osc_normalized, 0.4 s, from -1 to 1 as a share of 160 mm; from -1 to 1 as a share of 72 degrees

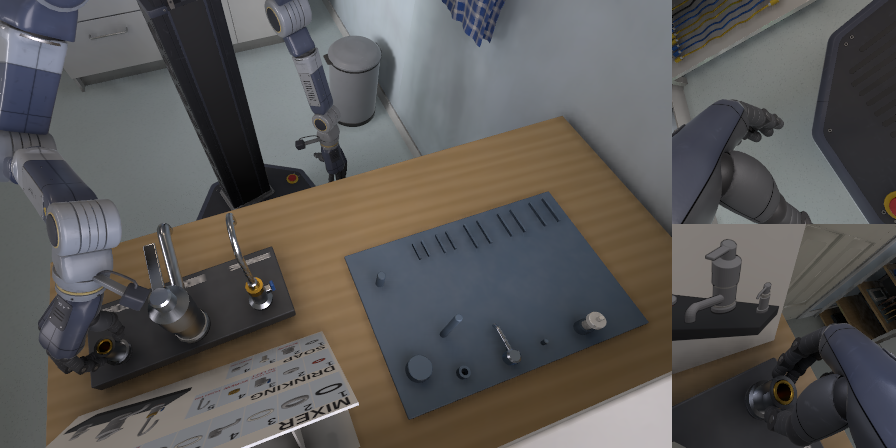R 481 -426 880, 1 0 -100, 36 -93 0, 26, tips 14 26 124, 23 67 125, 7 68 125, -10 42 57, -22 41 52. L 82 240 435, -49 0 -87, -87 0 49, 96, tips 15 12 123, 21 -106 124, 4 -106 125, -13 -107 122, -28 -104 102. Base. Camera 803 -199 1505, -42 28 -86, 57 82 0

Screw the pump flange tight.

[0.001, 0.001, 0.005, 0.000, 0.000, -0.255, 0.77, 0.007, 0.002, -0.001, 0.000, 0.000, 0.000, 0.000, 0.000, 0.000, 0.000, 0.000, 0.000, 0.000, 0.000, 0.000, 0.000, 0.000, 0.000, 0.000, 0.000, 0.000, -1.00, 0.000, 0.000, 0.000, 0.000, 0.000, 0.000, 0.000, 0.000, 0.000, 0.000, 0.000, 0.000, 0.000, 0.000, 0.000, 0.000, 0.000, 0.000]
